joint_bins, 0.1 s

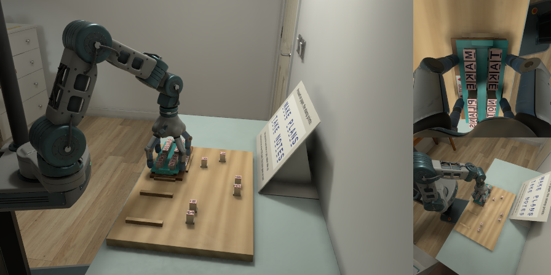R joints 55 -90 17 112 1 51 -87, 448 65 57, 0 -1 -100, -53 85 -1, 129, tips 0 -75 157, 74 0 158, 0 73 158, -76 0 158. Torso joints 538. Base. Camera 427 -978 635, 13 89 -43, 99 -12 3

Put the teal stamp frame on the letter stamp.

128 128 128 128 128 128 128 209 128 122 127 137 128 127 128 137 127 119 128 127 128 128 128 128
